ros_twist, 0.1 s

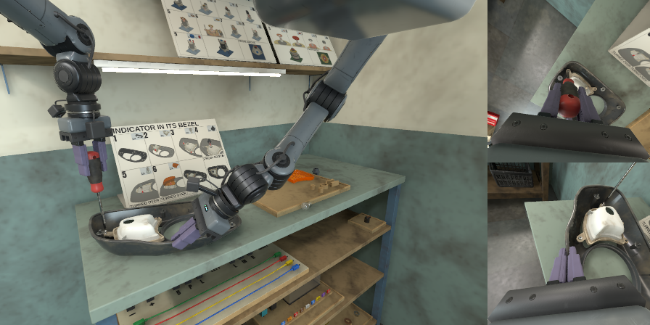R 279 197 896, 44 62 -65, 89 -22 39, 6. L 463 328 1052, 4 2 -100, 42 -91 0, 32. Base. Camera -224 364 1217, 79 -55 -26, -58 -82 -2

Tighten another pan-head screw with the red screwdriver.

right_twist: {linear: {x: 0.000, y: 0.000, z: 0.000}, angular: {x: 0.00, y: 0.00, z: 0.00}}
right_gripper: {position: 0.000}
left_twist: {linear: {x: -0.009, y: 0.004, z: 0.003}, angular: {x: -0.03, y: -0.03, z: 1.96}}
left_gripper: {position: 0.000}
cmd_vel: {linear: {x: 0.000, y: 0.000}, angular: {z: 0.00}}
